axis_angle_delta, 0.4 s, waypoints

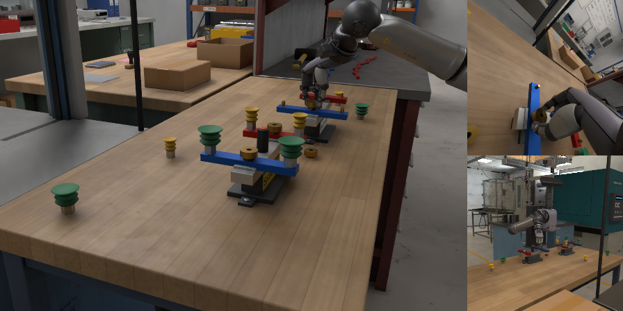R 366 -463 975, -2 1 -100, 75 -67 -2, 11, tips 12 24 104, 13 58 106, 5 36 62, -8 34 55. Base. Camera 288 456 1204, 25 -90 -37, -96 -27 2

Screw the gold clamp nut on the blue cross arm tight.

position: 0.2 0.0 0.1; rotation: -0.01 0.00 -1.00 59.4; gripper: 0.0; thumb: 0.2 1.8 -0.6; index: 0.3 -2.3 -0.8; middle: 0.0 0.0 -0.5; ring: 0.0 0.0 -0.4
base: 0.0 0.0 0.0
